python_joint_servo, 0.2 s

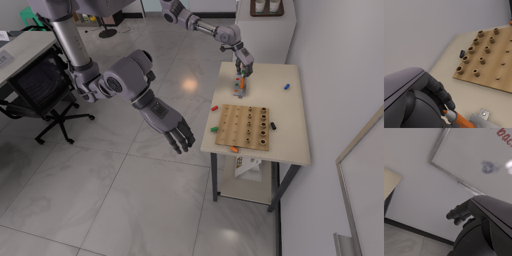R joints -11 4 136 2 -88 3, 379 -280 357, 0 0 -100, 100 0 0, 96, tips 15 -12 123, 26 105 124, 5 106 125, -16 106 122, -40 102 103. L joints -16 22 96 35 -45 -21, 373 369 132, -2 0 -100, -96 29 1, 19, tips 15 -30 124, 22 -64 125, 5 -64 125, -11 -40 66, -27 -38 59. Torso joints 668. Base. Camera 658 -564 849, -38 51 -77, 87 49 -10
right.servo_j([-0.193, 0.064, 2.379, 0.040, -1.540, 0.046])
right.gripper.move(0.096)
right.move_thumb(0.015, -0.012, 0.123)
right.move_index(0.026, 0.105, 0.124)
right.move_middle(0.005, 0.106, 0.125)
right.move_ring(-0.016, 0.106, 0.122)
right.move_little(-0.040, 0.102, 0.103)
left.servo_j([-0.277, 0.392, 1.673, 0.606, -0.786, -0.361])
left.gripper.move(0.019)
left.move_thumb(0.015, -0.030, 0.124)
left.move_index(0.022, -0.064, 0.125)
left.move_middle(0.005, -0.064, 0.125)
left.move_ring(-0.011, -0.040, 0.066)
left.move_little(-0.027, -0.038, 0.059)
torso.move(0.668)
base.move(0.000, 0.000, 0.000)

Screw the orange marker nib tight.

left.servo_j([-0.296, 0.228, 1.657, 0.041, -0.739, 0.301])
left.gripper.move(0.020)
